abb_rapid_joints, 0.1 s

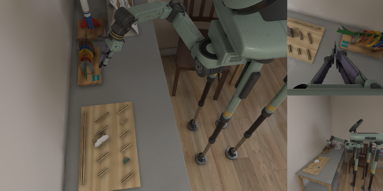R joints 77 96 -63 115 -84 84 24, 715 -102 203, 47 16 -87, 29 -96 -2, 2. Torso joints 603. Base. Camera 596 688 1065, -4 -55 -84, -99 11 -2
MoveAbsJ [77.5,95.5,-62.5,115.5,-83.9,84.2,24.3], vmax, fine, tool0;
g_MoveTo 2.4;
Set_torso [602.7];
Set_base [0.0,0.0,0.0];

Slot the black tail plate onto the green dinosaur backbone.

MoveAbsJ [78.6,96.2,-63.3,109.2,-85.4,84.7,22.6], vmax, fine, tool0;
g_MoveTo 0.0;
Set_base [-0.1,0.0,0.0];
